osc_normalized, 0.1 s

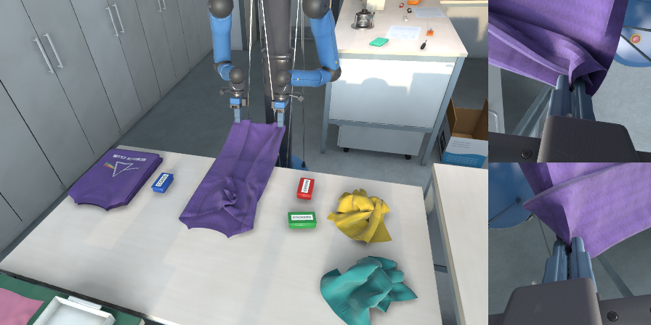R 269 -113 872, 21 0 -98, 98 0 21, 6. L 268 105 872, 20 0 -98, -98 0 -20, 4. Base. Camera 1554 417 1713, -72 -29 -63, -31 95 -8

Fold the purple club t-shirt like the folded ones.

[0.030, 0.000, 0.036, 0.000, -0.013, -0.001, 0.89, 0.030, 0.000, 0.030, 0.000, -0.014, 0.000, 0.89, 0.000, 0.000, 0.000]
